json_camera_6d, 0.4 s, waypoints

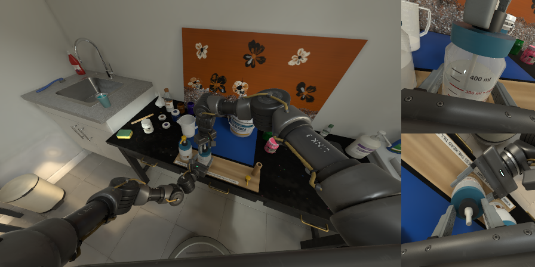R 24 84 744, 1 70 71, -82 41 -40, 51. L 28 143 819, 48 -52 70, 88 35 -34, 79. Base. Head -3 46. Camera 747, 0 -69 -72
{"right": {"position": [0.024, 0.084, 0.744], "rotation": [0.574, 0.581, -0.578, -0.819, 0.411, -0.400], "gripper": 0.051}, "left": {"position": [0.028, 0.143, 0.819], "rotation": [0.067, -0.778, -0.625, 0.876, 0.346, -0.337], "gripper": 0.079}, "base": [0.000, 0.000, 0.000], "head": [-0.052, 0.803]}

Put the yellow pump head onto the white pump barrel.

{"right": {"position": [0.024, 0.071, 0.731], "rotation": [0.567, 0.583, -0.582, -0.824, 0.405, -0.396], "gripper": 0.051}, "left": {"position": [0.029, 0.143, 0.819], "rotation": [0.067, -0.777, -0.625, 0.874, 0.348, -0.339], "gripper": 0.075}, "base": [0.000, 0.000, 0.000], "head": [-0.052, 0.803]}
